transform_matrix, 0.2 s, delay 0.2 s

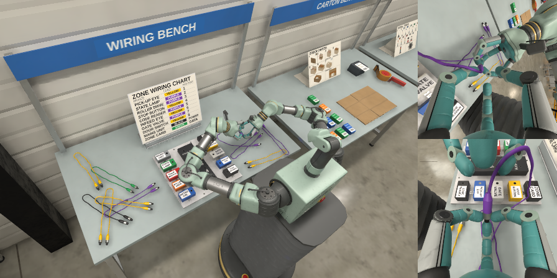R 478 -63 149, 0 78 -63, 85 -33 -41, 11, tips 0 -16 132, 13 7 132, -10 5 130. L 478 -20 227, 0 -76 -64, 0 -64 76, 34, tips 0 25 146, 21 -14 147, -21 -13 147. Base. Camera -163 764 1332, 48 -42 -77, -58 -81 9
right matrix: 0.525 0.851 -0.001 0.478 0.537 -0.330 0.776 -0.063 0.660 -0.409 -0.631 0.149; gripper: 0.011; thumb: 0.000 -0.016 0.132; index: 0.013 0.007 0.132; middle: -0.010 0.005 0.130
left matrix: 1.000 -0.001 0.001 0.478 0.000 -0.645 -0.764 -0.020 0.001 0.764 -0.645 0.227; gripper: 0.034; thumb: 0.000 0.025 0.146; index: 0.021 -0.014 0.147; middle: -0.021 -0.013 0.147
base: 0.000 0.000 0.000

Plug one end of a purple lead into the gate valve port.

right matrix: 0.525 0.851 -0.001 0.478 0.538 -0.331 0.775 -0.063 0.659 -0.407 -0.632 0.149; gripper: 0.000; thumb: 0.000 -0.009 0.128; index: 0.008 0.001 0.128; middle: -0.007 0.003 0.129
left matrix: 1.000 -0.001 0.001 0.478 0.000 -0.650 -0.760 -0.021 0.002 0.760 -0.650 0.227; gripper: 0.033; index: 0.022 -0.011 0.146; middle: -0.021 -0.013 0.146
